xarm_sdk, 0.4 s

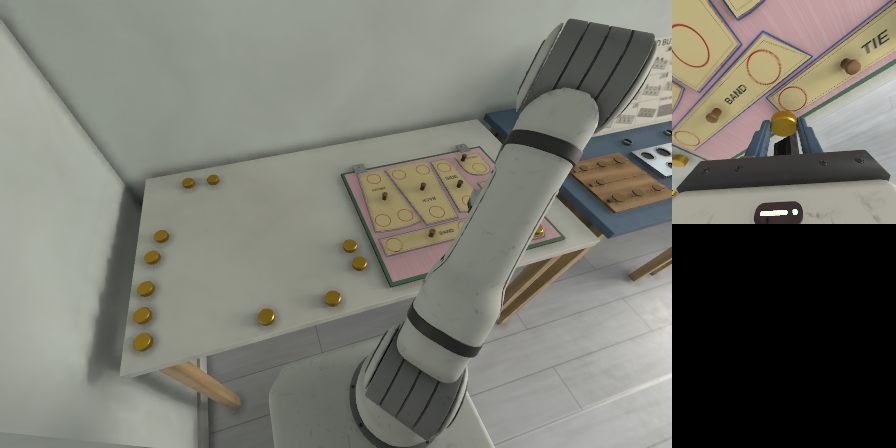R 352 -368 65, -21 14 -97, -55 -83 0, 37. Base. Camera -4 129 718, 60 -17 -78, -28 -96 0
arm.set_servo_cartesian([351.6, -367.6, 65.4, -179.9, 14.4, -33.6])
arm.set_gripper_position(288)
base.move(0.0, 0.0, 0.0)

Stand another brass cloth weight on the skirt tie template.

arm.set_servo_cartesian([353.4, -388.6, 47.8, -179.9, 14.2, -33.6])
arm.set_gripper_position(258)
